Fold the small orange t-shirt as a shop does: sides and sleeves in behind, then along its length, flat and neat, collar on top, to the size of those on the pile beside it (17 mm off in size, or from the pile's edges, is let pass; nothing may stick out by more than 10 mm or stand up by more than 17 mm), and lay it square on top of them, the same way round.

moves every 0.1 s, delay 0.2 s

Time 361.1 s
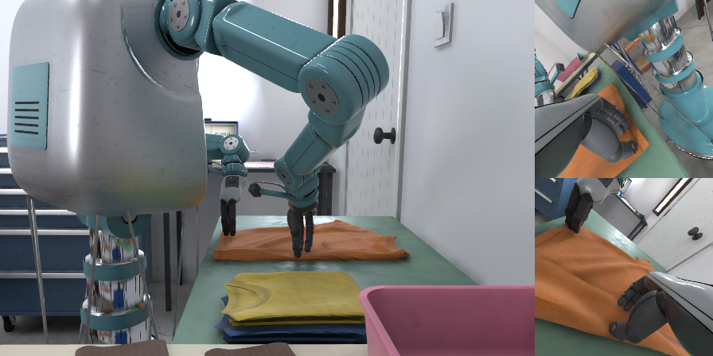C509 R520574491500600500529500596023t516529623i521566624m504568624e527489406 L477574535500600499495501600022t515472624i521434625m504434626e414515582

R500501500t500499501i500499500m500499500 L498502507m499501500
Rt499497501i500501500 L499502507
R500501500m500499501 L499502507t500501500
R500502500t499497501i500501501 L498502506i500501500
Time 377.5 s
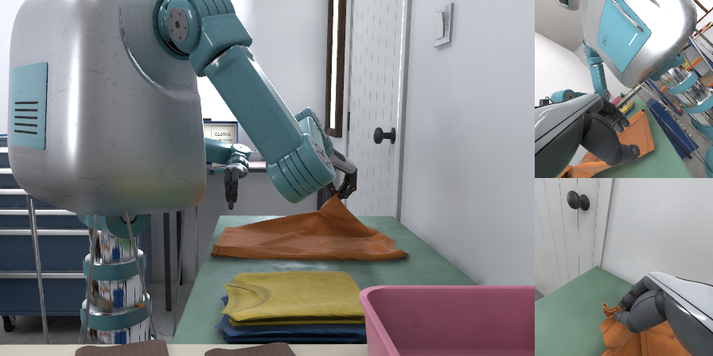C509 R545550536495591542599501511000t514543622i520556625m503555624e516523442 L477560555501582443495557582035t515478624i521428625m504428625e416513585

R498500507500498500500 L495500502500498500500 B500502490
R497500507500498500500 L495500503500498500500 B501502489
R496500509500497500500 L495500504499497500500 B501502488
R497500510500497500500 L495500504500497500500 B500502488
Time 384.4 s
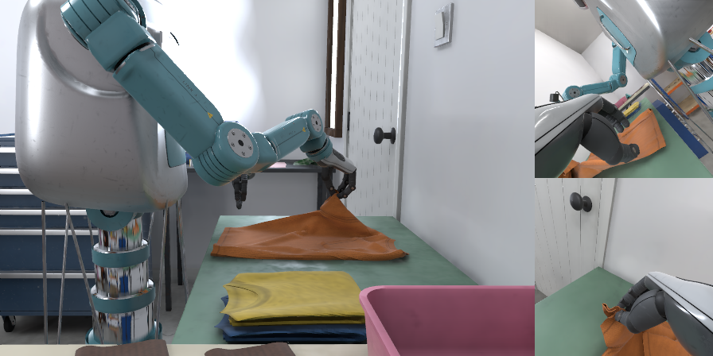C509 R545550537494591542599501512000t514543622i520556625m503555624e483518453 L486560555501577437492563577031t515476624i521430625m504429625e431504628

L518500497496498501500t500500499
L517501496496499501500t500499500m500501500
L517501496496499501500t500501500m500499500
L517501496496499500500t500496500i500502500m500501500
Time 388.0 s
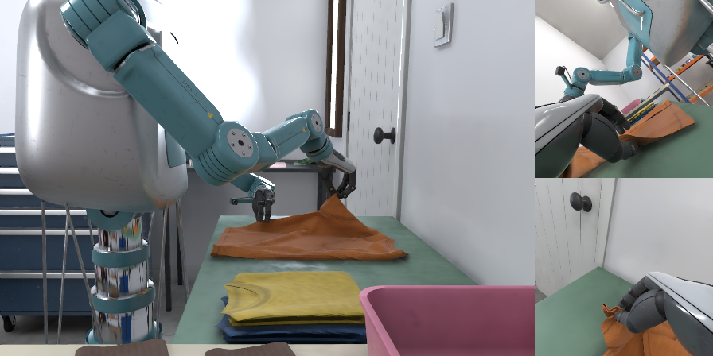C509 R545550537494591542599501512000t514543622i520556625m503554624e483518453 L497571540502565424485575564024t515473624i521434625m504433625e439522610

L487501502i500499500m500499500
L487500502i501500500m500501500
L488500502e493496506
L488500501e494496506
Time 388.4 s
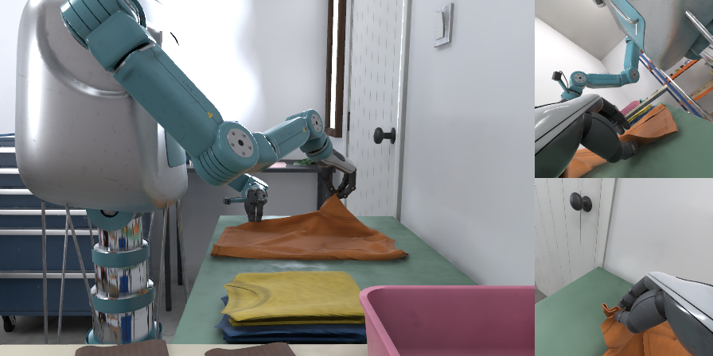C509 R545550537494591542599501512000t514543622i520556625m503554624e483518453 L491571541502565424485575564024t515473624i521434625m504433625e434521612

L487501502
L487500501
L488500501
L490500501
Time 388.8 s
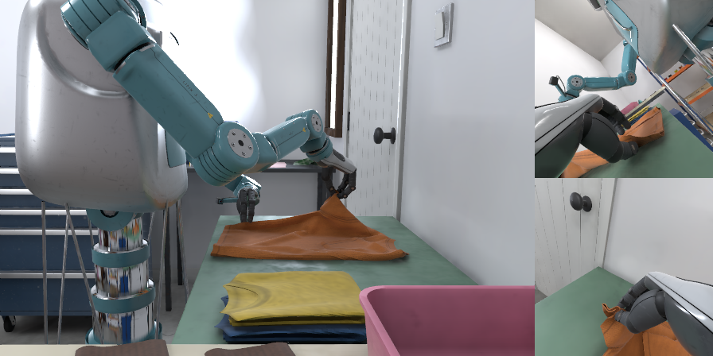C509 R545550537494591542599501512000t514543622i520556625m503554624e483518453 L485571541502565424485576564024t515473624i522434625m504434625e431519615

L492501502i499499500m500499500
L494500501t500496499i499501500m500501500
L495500500t500499500i500501500m500500501
Lt500497499m500501500
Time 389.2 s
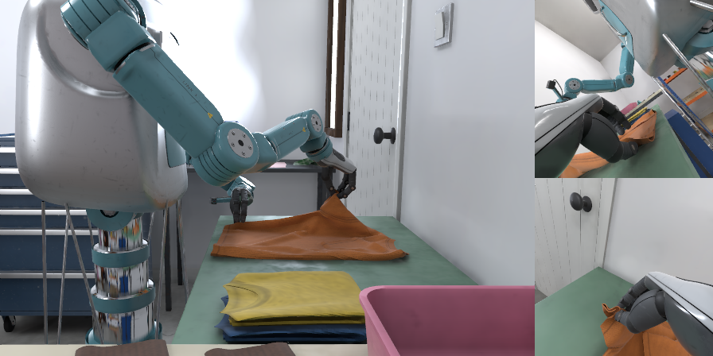C509 R545550537494591542599501512000t514543622i520556625m503554624e483518453 L482571542502565424485575564024t515473624i521434625m504434625e428518616

Lt500501500
Rt506530484
hold
Lm500499500
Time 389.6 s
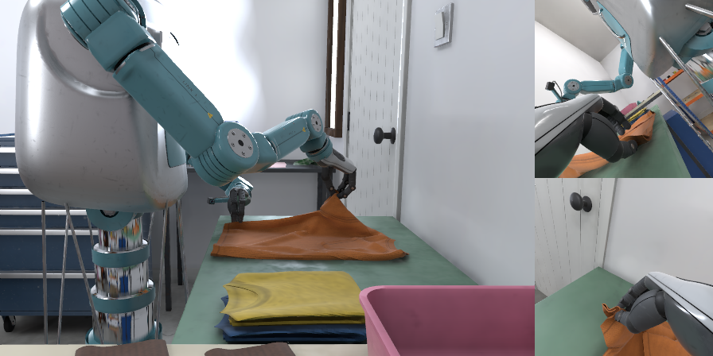C509 R545550537494591542599501512000t514544622i520556625m503555624e483518453 L481571542502565424485576564022t515472624i521435625m504434625e428518616

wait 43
Lt500499500i500502500m500502500
L499501501t500497500m500501500
Lt501485496i499509497m500505498
L500502500t500497500i500503500m500504500
L500502500t500500501i500501501
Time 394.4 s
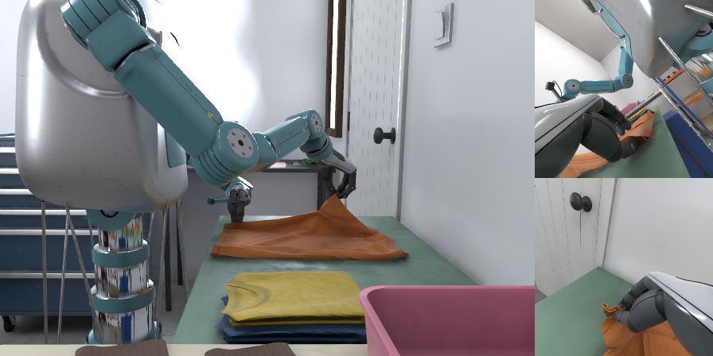C509 R545550537494591542599501512000t514544622i520556625m503555624e483518453 L481572542502565424485576564014t515467623i521438624m504436625e428518616

Lt499503502i500500502m500503501
L500501501t500499501i500502500m500503500
Lt501495499i500504499
L500501500t500499500i500502500
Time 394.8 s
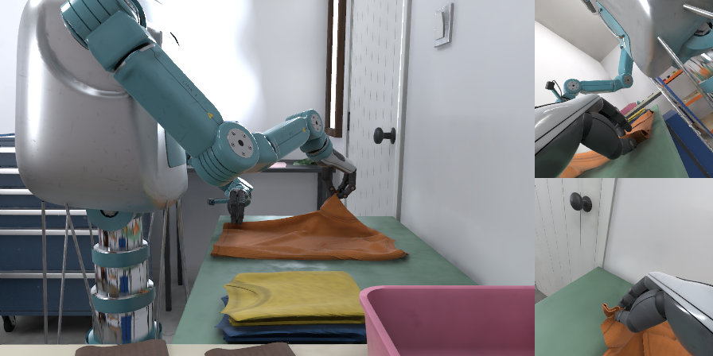C509 R545550537494591542599501512000t514544622i520556625m503555624e483518453 L481572542502565424485576564009t515465624i521441625m504441625e428518615

L500502500t500497499i500501500
L499502501t501485495i499509497m500505498
Lt503472488i499518492m500509496
L500501500t504470484i499520490m500511495
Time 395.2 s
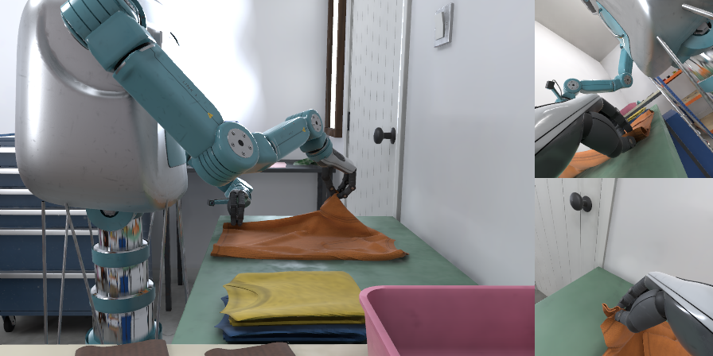C509 R545550537494591542599501512000t514544622i520556625m503555624e483518453 L481573542502565424485576564001t516460623i521445624m504443624e428519615

hold
Li498521490
Lt505473485m501507497
Lm501508497
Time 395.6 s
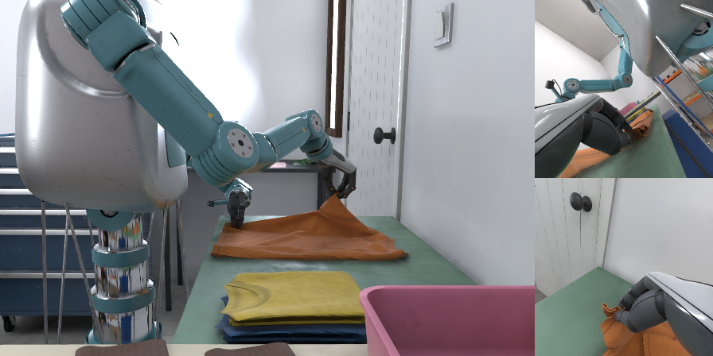C509 R545550537494591542599501512000t514544622i520556625m503555624e483518453 L481573542502565424485576564000t515456622i521445624m504447623e428519615

Lt504472485
Li497521490
Li497522489m501508496
Lt504472484
Li498523489
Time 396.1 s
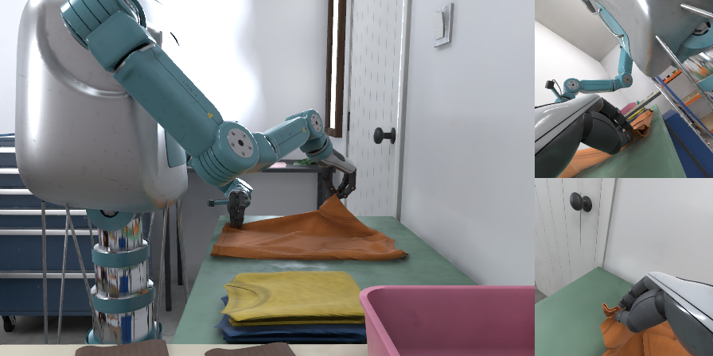C509 R545550537494591542599501512000t514544622i520556625m503555624e483518453 L481573542502565424485576564000t515455622i521445625m504448623e428519615

hold
L500499500
L500498500501500500500t504471484
L500497500502500500500
R499499500501501500500 L499497500503500501500m500509496
L499495499504501501500i497523488
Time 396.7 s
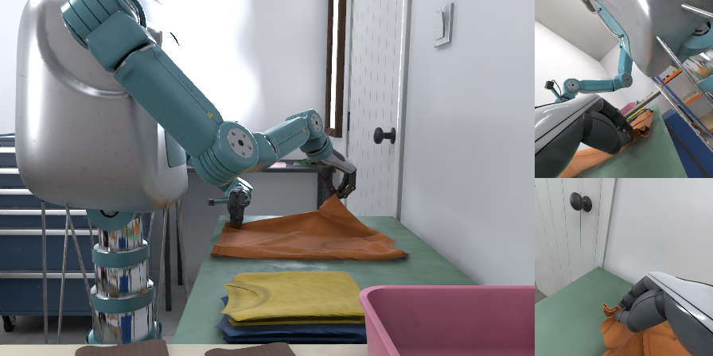C509 R545550537494591542599501512000t514544622i520556625m503555624e483518453 L481573543502566425485575565000t515455622i522445625m504448623e427518616

R499500499501501500500 L500494499505501500500
R499500499 L500494499506500499500i497524488
R499499499500502500500 L499494500507500500500
R499499499501502500500 L499493499508501500500t504470483
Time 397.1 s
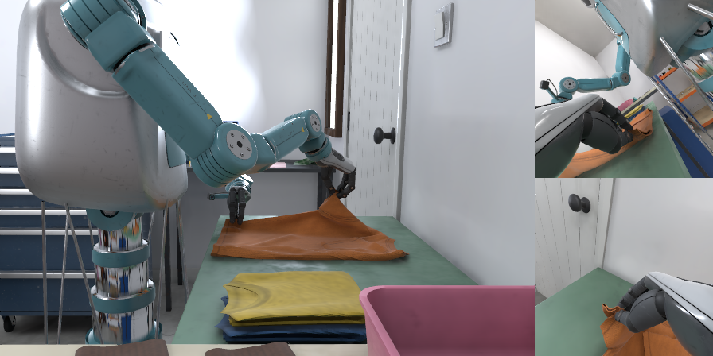C509 R544550537495590544599501511000t514544622i520556625m503555624e482519452 L481570542501571430485569571000t516455622i522445625m503449623e427515619

L500492499508501500500
R499499499501502500500 L500492498508500500500e506485512
R499499499501502500500 L500492498508500500500
R499500498502502500500 L499492497510500500500
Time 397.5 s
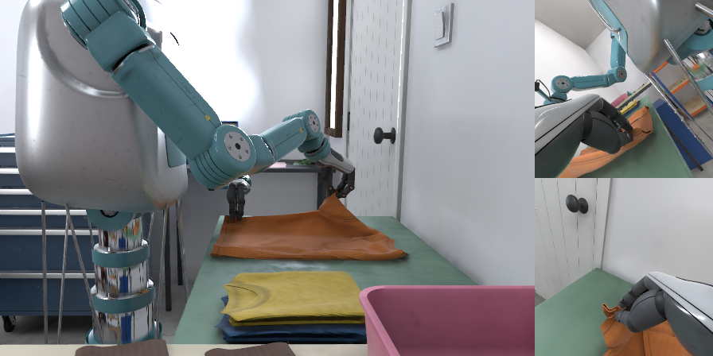C509 R544550536496589545600500507000t514544622i520556625m503555624e481520452 L480567542501580441486559580000t515455622i522445625m503449624e429509624

R499501496503502500500 L499491495512501500500
R499500495503502500500 L500491494512501500500
R500499494503501500500 L500491492512501500500
R500500493504501500500 L499491491513500500500
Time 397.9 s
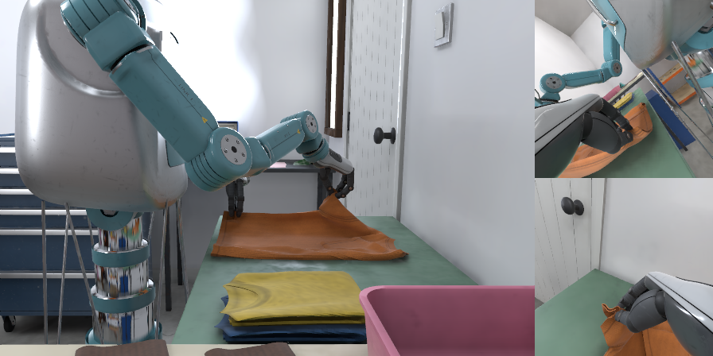C509 R544550535498587549600500505000t514544622i520556625m503555624e480521451 L480564540500590455487544589000t515455622i522445625m503449624e434503628

R499500492504502500500 L499492490513500500500
R499500492503502500500 L500494489513501500500
R500500491503502500500 L500495488513501500500
R500501490505502500500 L500497489513500500500
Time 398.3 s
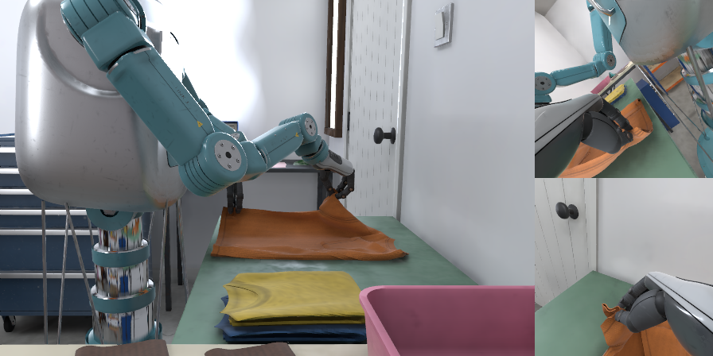C509 R544549532499585553600500503000t514544622i520556625m503555624e478523447 L480561536500596474488526596000t515455622i522445625m503449624e441500629

R500503488506503500500 L500499489513500500500
R499504486507504500500 L500501488514500501500
R499506484507504500500 L500501488514500501500
R500507483507504500500 L500501487514501500500
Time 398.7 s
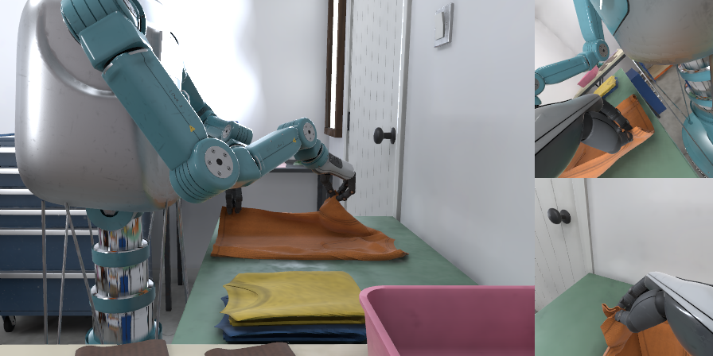C509 R543550527501580560600500498000t514544622i520556625m503555624e473526442 L480561533499600491489509599000t515455622i522445625m503449624e446506624

R500508483507504499500 L500502487514501500500
R500508484507504499500 L500502487513500500500
R499509484506504500500 L499503487513500500500
R499509484506504500500 L500503488513501500500
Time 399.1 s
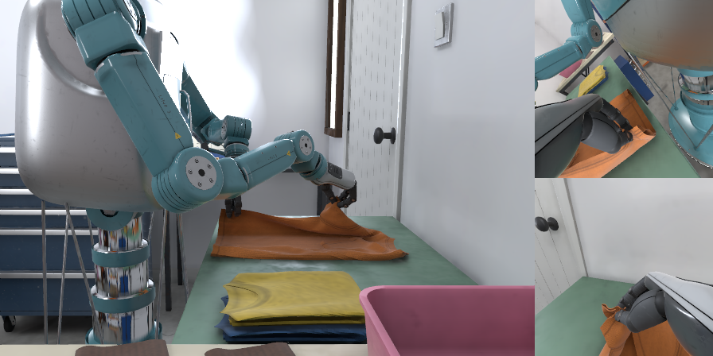C509 R544553520505574567600499492000t514544622i520556625m503555624e467529436 L480562528499599511489489599000t515455622i522445625m503449624e454515613

R500511485506504499500 L500504489512501500500
R500512487506505499500e487505491 L500505489510501500500
R499513487506505499500 L500506490510501500500
R499514488505504499500 L499508491510500501500m502509495
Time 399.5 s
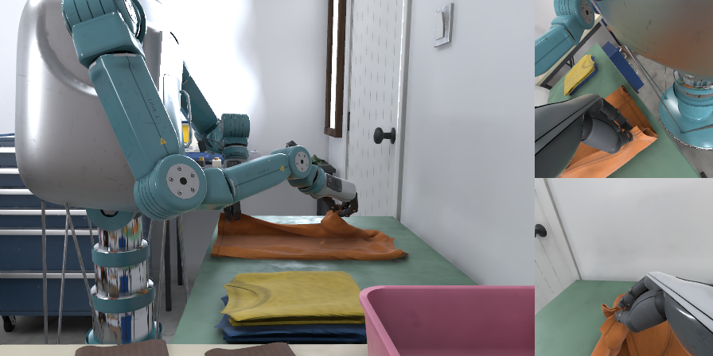C509 R544557514511567573599500486000t514544622i520556625m503555624e461531432 L480564524499596528490472595000t515455622i522445625m503449624e461520601

R500514489505504499500 L499509491509500501500
R500514490504504499500 L500508492508501500500
R500513492504504500500 L500507494507501500500
R500510494504503500500 L500506495506500500500
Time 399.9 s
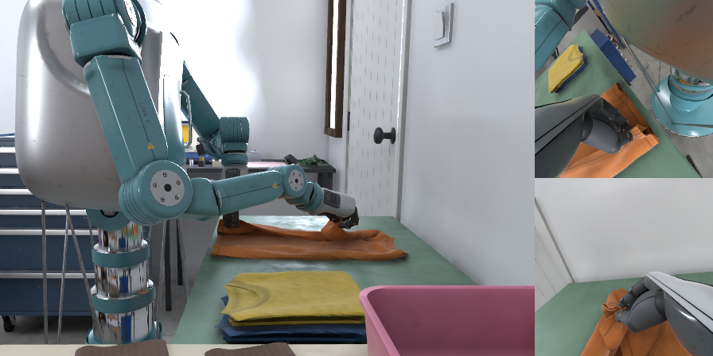C509 R544563509516562577598500480000t514544622i520556625m503555624e456533430 L480567521499591541491459591000t515455622i522445625m504449624e466523592

R499509495503502499500 L500506495505500500500
R500508495502502499500 L500505496504500500500
R500506496m502490495 L500503497503501500500
L500502499
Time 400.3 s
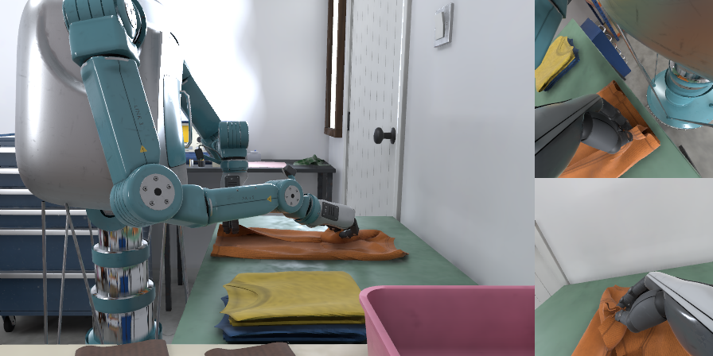C509 R544567507519558579597500477000t514544622i520556625m503555624e453534431 L479569519499587548491452587000t515455622i522445625m504449624e467524586

R500501500 L500501499500500500500
hold
L500500500
hold
hold
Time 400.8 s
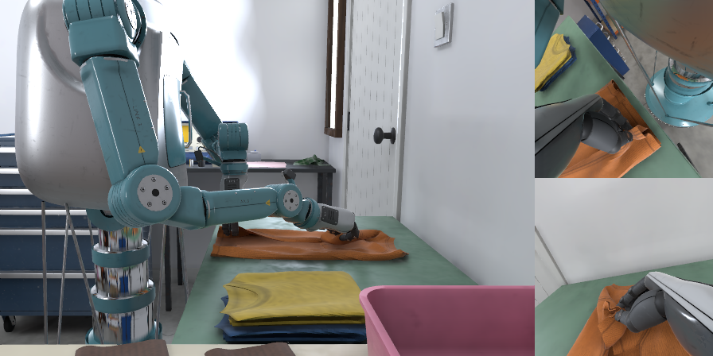C509 R544568506520558579597500476000t514544622i520556625m504555624e453534431 L480570519499587550492451587000t515455622i522445625m504449624e468524585

R500499500502501499500
R500499499505501499500
R500498499507502498500
R501497499509503497500
R501497499510503496500
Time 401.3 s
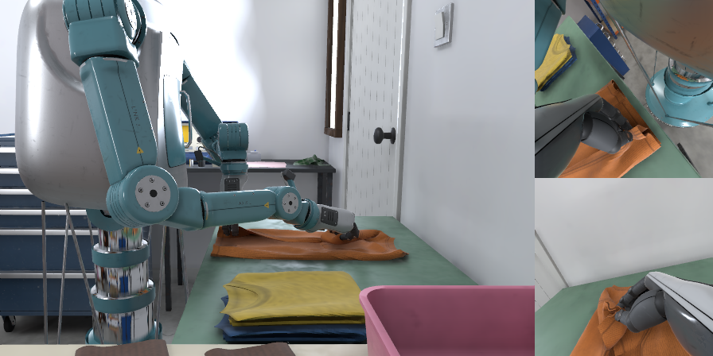C509 R544567506523551583597499474000t514544622i520556625m504555624e451534431 L480570518499587549492451587000t515455622i522445625m504449624e468524585

R501497499511503496500
R501497499511503497500
R501498499511503497500
R501497500512503496500
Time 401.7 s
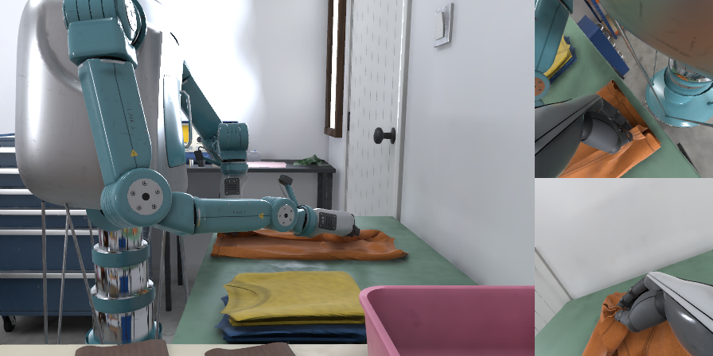C509 R544565506528538588595499470000t514544622i520556625m504555624e448535433 L480570519499587549492451587000t515455622i522445625m504449624e468524585

R501497500512504496500
R501497500511504496500
R501497500511503496500
R501497500510503497500
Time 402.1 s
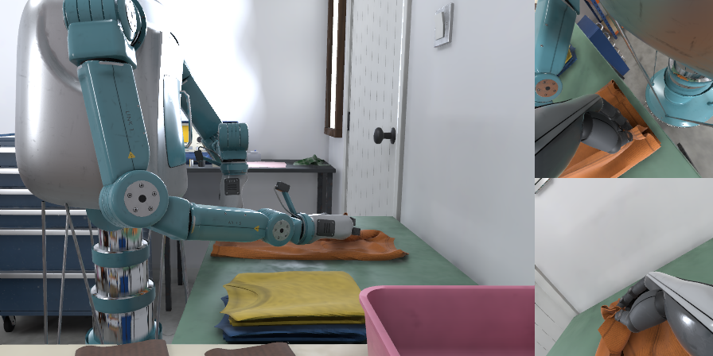C509 R545563506535518592594499465000t514544622i520556625m504555624e447536436 L480570519499587549492451587000t515455622i522445625m504449624e468524585

R501497500510503497500
R500498500508502498500
R500499500505501498500
R500500500502501499500
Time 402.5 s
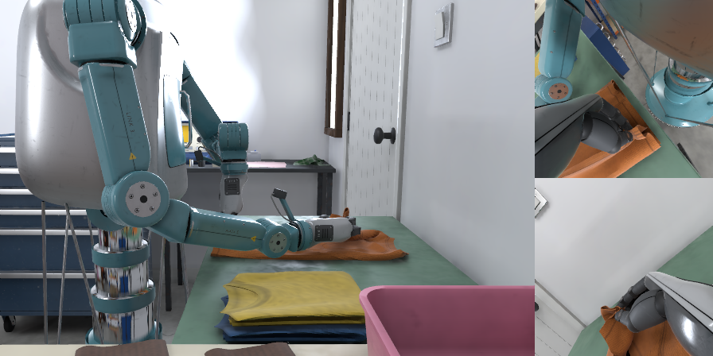C509 R546561506538505592592500462000t514544622i520556625m504555624e447536439 L480570519499587549492451587000t515455622i522445625m504449624e468524585

hold
hold
L500500500499500500500
Rt505525487i500480491m501491496 L500500500498500500500t504476487i498520490m501507496
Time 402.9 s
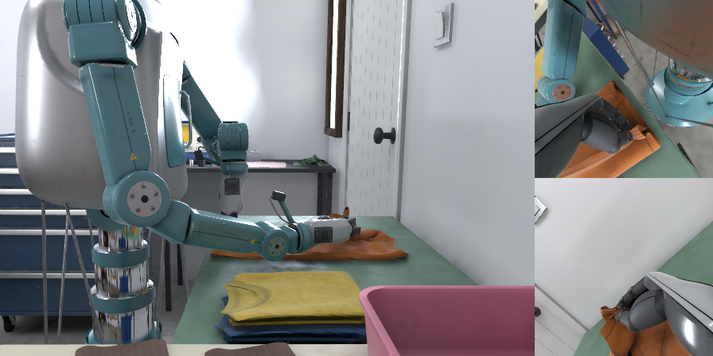C509 R546561506539503592592500461000t514544622i520556625m504555624e447536439 L480570519499587549492451587000t515455622i522445625m504449624e468524585

Rt503510496i500490496m501497499 L500500500497500500500t502491496i498510496m500501499
R500499499t502495501i502500500m500503501 L500499500496500500500t500505501i500500499m500496501
Rt502489502i503505500m500506501 L500499500495500500500t500512502i501495500m500492501
R501500498i502503500m500504501 L500500500495500500500t500510503i500498500m500494501
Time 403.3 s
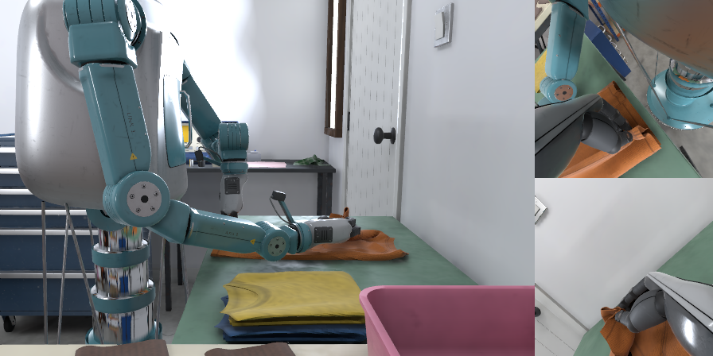C509 R546561506539503592592500461001t515541623i520557625m504557625e447536439 L480570518499589545492455589000t515458622i521444625m504445625e467524587

R500501498t500488501i501507500m500507500 L500500499496500500500t500511502i500494501m500493501
R500500498t500496500i500503500m500503500 L500500499496500500500t500504500i500497500m500497500
R500500497t500495500i500506500m500506500 L499500499493500500500t500503500i500496500m500497500
R500500497t500498500i500503500m500503500 L499500499491500500500i500499500m500499500
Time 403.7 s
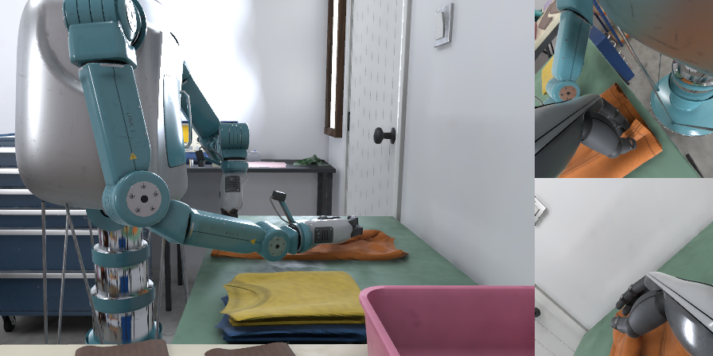C509 R546561505539503592592500461018t515530624i521563625m504563625e447536439 L480570518499592538492462592014t515468624i521439625m504439625e465524590

R499500497t500494500i500506500m500506500 L500500499490500499500t500502500i500498500m500498500
R499500496t500497500i500502500m500502500 L500500497489500499500i500498500m500498500
R499499494t500494500i500505500m500506500 L500501496488500500500
R499499494t500497500i500503500m500503500 L500501496488500500500t500501500
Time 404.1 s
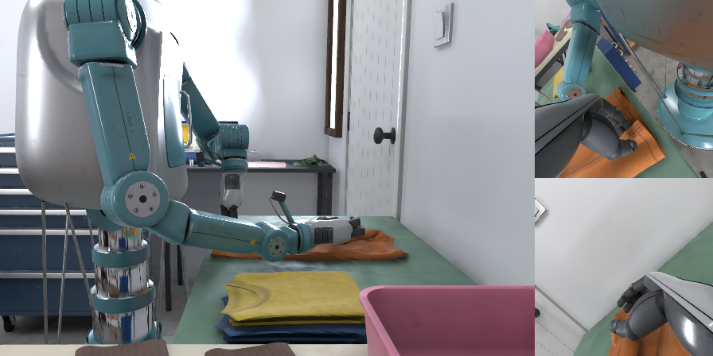C509 R546561504539504592592500461028t515526624i521568625m504568625e446536437 L479570516500597525491475596018t515470624i521437625m504437625e461523596

R499499494t500495500i500506500m500506500 L500501496489500500500i500499500m500499500
R499498493499499500500t500497500i500503500m500502500 L500500495491500500500
R499498493497499501500t500496500i500503500m500503500 L500501495494500500500
R499497493496499502500i500502500m500502500 L500500494496500500500
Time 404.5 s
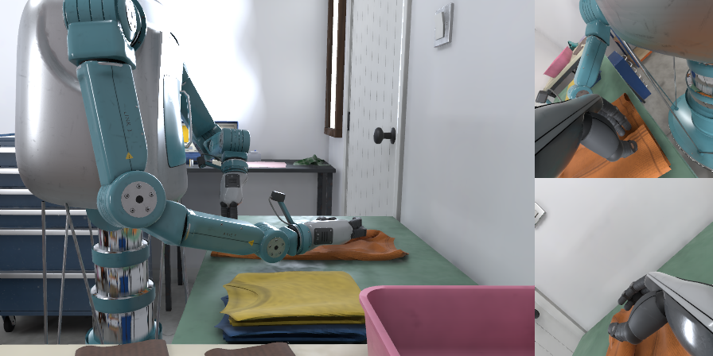C509 R545561501539504592592500461038t515521624i521574625m504573625e446536434 L479570514500600510492490599020t515471624i521435625m504435625e457523601

R499496492496499502500t500497500i500502500m500503500 L500500494497500500500
R498496491496499502500t500497500i500502500m500503500 L500500493497500500500
R498495490495499502500 L500500493497500500500
R498494490496498501500i500502500 L500500493497500500500
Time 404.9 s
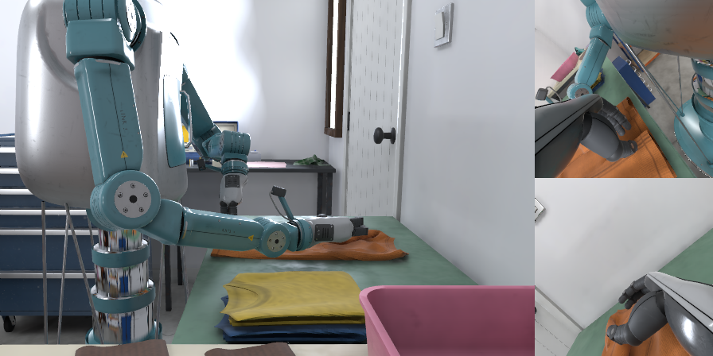C509 R544559497537511592593500463044t515518624i521576625m504576625e444535430 L479570511500600504492496600020t515471624i521435625m504435625e456523600

R499495492497499501500 L500500494497499500500
R499496494497499501500 L500500496
R499498497 L500500498499500500500
hold
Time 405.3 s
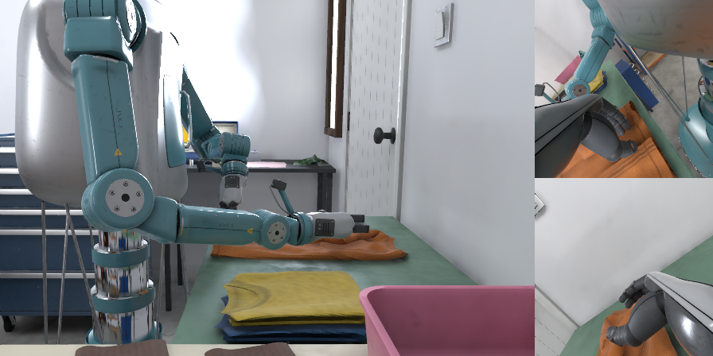C509 R544557494535517592593500464046t515516624i521578625m504578625e443534425 L479570508500600501491499600020t515471624i521435625m504435625e456524599

hold
hold
R500499499499500500500 L501498501
R500497498497499501500 L501496501t500501500
R500495497495498501500 L502494501500499500500
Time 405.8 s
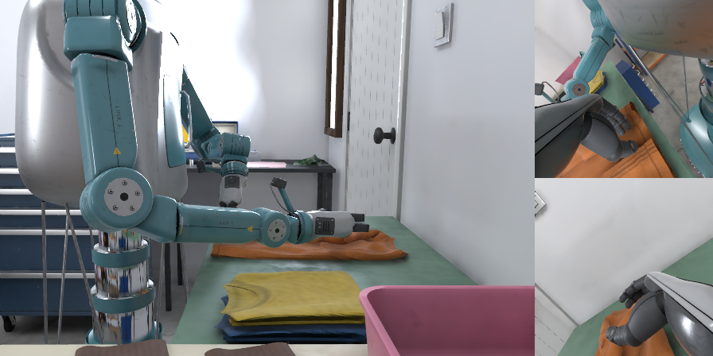C509 R544557493535518592594500465046t515516624i521578625m504578625e443534424 L480570508500600500491500600020t515471624i521435625m504435625e456524599

R500494496494497501500 L503493501i500499500m500499500
R499493495492496502500 L505491501500498499500
R499491495491495503500 L506489502t500501500i500499500m500499500
R499490494490495503500 L507486503500498500500i500499500m500499500
